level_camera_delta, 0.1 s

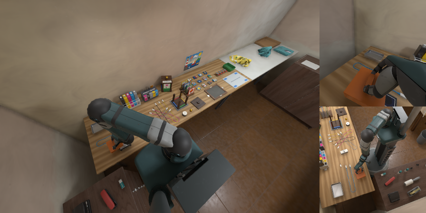R -377 894 237, -41 85 -32, -61 0 80, 22, tips 15 22 124, 15 73 125, 6 45 63. Base. Camera 1016, 0 83 55, 100 0 0

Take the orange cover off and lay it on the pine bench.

R452501476500492500485t505545480i507456480m500500500 B500500500
